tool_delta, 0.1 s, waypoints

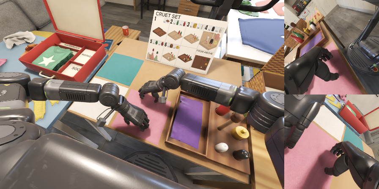R 30 581 354, 2 100 -1, -92 2 39, 60, tips 15 9 124, 21 84 126, 4 85 125, -12 85 122, -28 87 110. L -41 582 202, -3 100 1, -92 -3 38, 60, tips 15 -9 125, 21 -84 125, 4 -85 125, -13 -85 122, -28 -87 109. Base. Head 20 54. Camera 608, -1 84 55, 100 1 0

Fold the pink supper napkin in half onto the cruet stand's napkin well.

R500500510500500500501t500500500i500500500m500501501r500500500 L500500510500500500501t500500500i500500500m500500500r500500500l500500500 B500500500 E499500
